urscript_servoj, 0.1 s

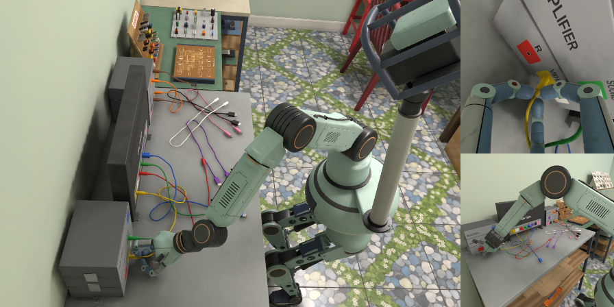R joints -37 43 85 86 -36 -1, 620 333 29, 77 -6 -63, 24 -89 38, 11, tips 0 -14 132, 11 6 132, -11 7 132. Torso joints 171. Base. Camera 480 932 1123, -9 -68 -73, -100 4 9
servoj([-0.6481, 0.7573, 1.4871, 1.4942, -0.6239, -0.0117])
rq_move(235)
set_thumb([0.000, -0.014, 0.132])
set_index([0.011, 0.006, 0.132])
set_middle([-0.011, 0.007, 0.132])
set_torso([0.171])
set_base([0.000, 0.000, 0.0000])

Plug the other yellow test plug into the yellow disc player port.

servoj([-0.6518, 0.7499, 1.4981, 1.4912, -0.6274, -0.0053])
rq_move(213)
set_thumb([0.000, -0.019, 0.133])
set_index([0.016, 0.009, 0.133])
set_middle([-0.018, 0.010, 0.132])
set_base([0.000, 0.000, 0.0002])
